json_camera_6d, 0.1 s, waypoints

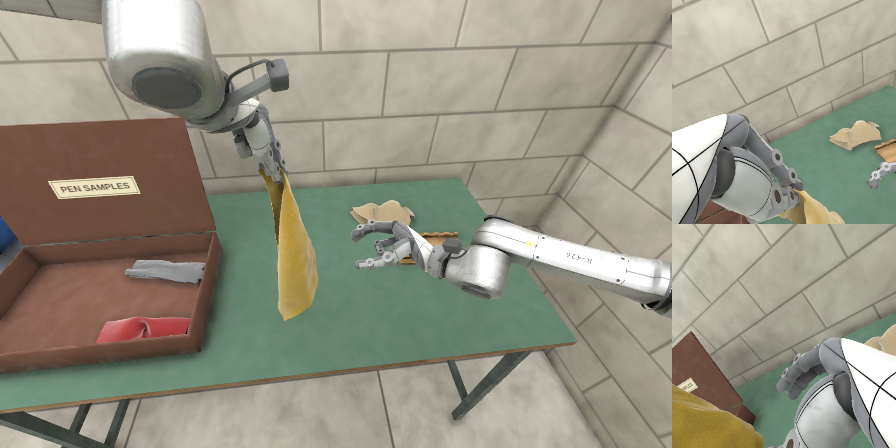R 51 51 622, -95 25 19, -3 -69 73, 60, tips 12 13 134, 25 89 135, 7 89 136, -11 43 71. L -96 -81 466, 23 69 69, 12 68 -72, 0, tips 18 -45 134, 28 -53 135, 3 -48 134, -11 -47 60. Base. Camera 1509, 0 -73 -69
{"right": {"position": [0.051, 0.051, 0.622], "rotation": [-0.309, -0.685, -0.660, -0.033, -0.686, 0.727], "gripper": 0.060, "thumb": [0.012, 0.013, 0.134], "index": [0.025, 0.089, 0.135], "middle": [0.007, 0.089, 0.136], "ring": [-0.011, 0.043, 0.071]}, "left": {"position": [-0.096, -0.081, 0.466], "rotation": [0.966, -0.247, -0.073, 0.120, 0.683, -0.721], "gripper": 0.000, "thumb": [0.018, -0.045, 0.134], "index": [0.028, -0.053, 0.135], "middle": [0.003, -0.048, 0.134], "ring": [-0.011, -0.047, 0.060]}, "base": [0.000, 0.000, 0.000]}

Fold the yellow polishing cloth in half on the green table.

{"right": {"position": [0.050, 0.051, 0.621], "rotation": [-0.315, -0.682, -0.659, -0.032, -0.687, 0.726], "gripper": 0.060, "thumb": [0.013, 0.013, 0.134], "index": [0.025, 0.089, 0.135], "middle": [0.007, 0.088, 0.135], "ring": [-0.011, 0.043, 0.071]}, "left": {"position": [-0.096, -0.081, 0.466], "rotation": [0.965, -0.250, -0.075, 0.120, 0.682, -0.721], "gripper": 0.000, "thumb": [0.020, -0.064, 0.126], "index": [0.023, -0.042, 0.131], "middle": [0.005, -0.042, 0.130], "ring": [-0.011, -0.047, 0.060]}, "base": [0.001, 0.000, 0.000]}
